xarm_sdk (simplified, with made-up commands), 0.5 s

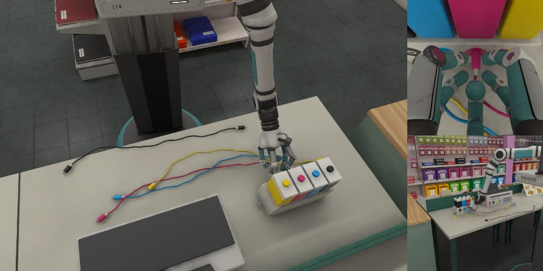R 598 410 59, 75 11 -65, -44 -66 -61, 30, tips 0 -29 147, 27 -9 146, 11 15 147, 13 -17 93, -17 -5 147. Camera 920 45 897, -51 13 -85, 19 98 4
arm.set_servo_cartesian([597.8, 410.2, 58.9, -136.8, -26.3, -56.4])
arm.set_gripper_position(159)
arm.move_thumb(0.0, -28.8, 146.9)
arm.move_index(26.9, -8.6, 146.3)
arm.move_middle(10.7, 14.8, 146.8)
arm.move_ring(12.8, -16.9, 93.5)
arm.move_little(-17.3, -5.3, 146.6)

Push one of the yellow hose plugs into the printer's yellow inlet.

arm.set_servo_cartesian([565.0, 356.0, 83.3, -136.9, -26.3, -60.7])
arm.move_thumb(0.0, -28.3, 146.1)
arm.move_index(27.1, -8.5, 146.5)
arm.move_middle(10.3, 15.0, 146.8)
arm.move_ring(12.8, -16.9, 93.3)
arm.move_little(-17.3, -5.2, 147.0)
